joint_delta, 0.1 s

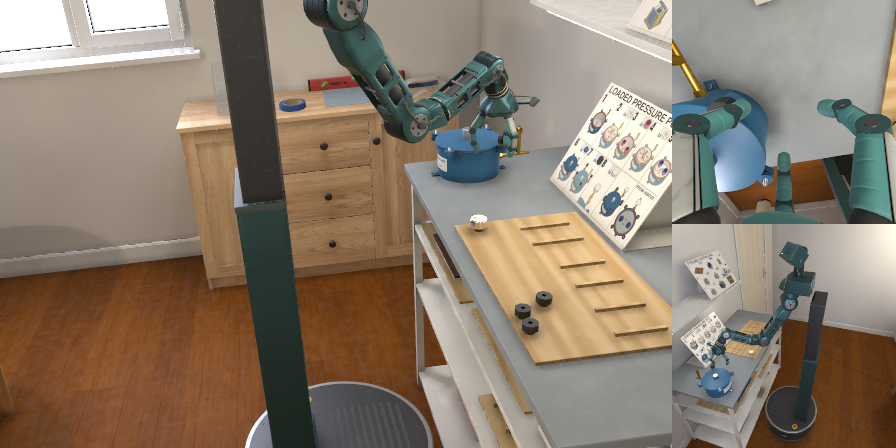R joints -26 25 90 12 -76 161, 521 234 123, 1 0 -100, -70 -71 -1, 88, tips 0 -52 152, 45 26 152, -46 26 152. Torso joints 796. Base. Camera -80 -1428 782, 8 89 -45, 99 -13 -8

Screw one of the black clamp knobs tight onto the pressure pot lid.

R465491513489495524497t500505500i500500500m500500500 B500500500
